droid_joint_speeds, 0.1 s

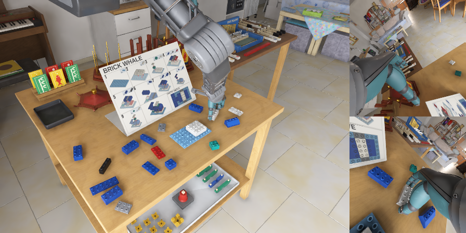R joints 12 62 -67 91 4 -13 56, 374 -337 21, -1 0 -100, 92 40 -1, 71, tips 15 5 125, 23 90 126, 6 91 125, -10 40 66. L joints 69 17 -84 112 34 -97 88, 457 -51 377, 0 0 -100, -100 0 0, 96, tips 15 12 123, 21 -106 124, 4 -106 125, -13 -107 122. Torso joints 538. Base. Camera -378 -931 747, 51 59 -62, 76 -65 0

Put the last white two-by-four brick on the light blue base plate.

[0.00, -0.01, 0.00, -0.01, -0.01, 0.00, 0.00, 0.24, 0.000, 0.000, 0.000, 0.000, 0.010, -0.003, 0.000, 0.000, 0.000, 0.000, 0.000, 0.000, 0.00, 0.00, 0.00, 0.00, 0.00, 0.00, 0.00, 0.00, 0.000, 0.000, 0.000, 0.000, 0.000, 0.000, 0.000, 0.000, 0.000, 0.000, 0.000, 0.000, 0.000, 0.000, 0.000, 0.00]
